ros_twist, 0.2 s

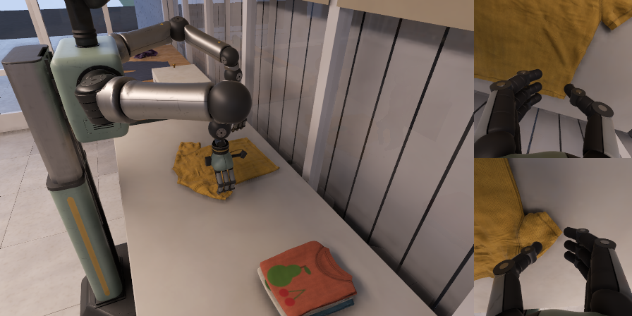R 399 -221 65, 0 -3 -100, 2 -100 3, 36, tips 0 -27 145, 23 26 146, 0 26 146, -23 26 146. L 570 94 130, -1 -3 -100, -27 96 -3, 36, tips 0 28 145, 23 -26 146, 0 -26 146, -23 -26 146. Base. Camera 119 -1037 754, 32 77 -55, 93 -38 1

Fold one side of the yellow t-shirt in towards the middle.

right_twist: {linear: {x: 0.027, y: 0.055, z: -0.001}, angular: {x: 0.00, y: 0.00, z: 0.16}}
right_gripper: {position: 0.036}
right_thumb: {thumb_x: 0.000, thumb_y: 0.000, thumb_z: 0.000}
right_index: {index_x: 0.000, index_y: 0.000, index_z: 0.000}
right_middle: {middle_x: 0.000, middle_y: 0.000, middle_z: 0.000}
right_ring: {ring_x: 0.000, ring_y: 0.000, ring_z: 0.000}
left_twist: {linear: {x: 0.000, y: 0.000, z: 0.000}, angular: {x: 0.00, y: 0.00, z: 0.00}}
left_gripper: {position: 0.036}
left_thumb: {thumb_x: 0.000, thumb_y: 0.000, thumb_z: 0.000}
left_index: {index_x: 0.000, index_y: 0.000, index_z: 0.000}
left_middle: {middle_x: 0.000, middle_y: 0.000, middle_z: 0.000}
left_ring: {ring_x: 0.000, ring_y: 0.000, ring_z: 0.000}
cmd_vel: {linear: {x: -0.001, y: 0.000}, angular: {z: -0.12}}
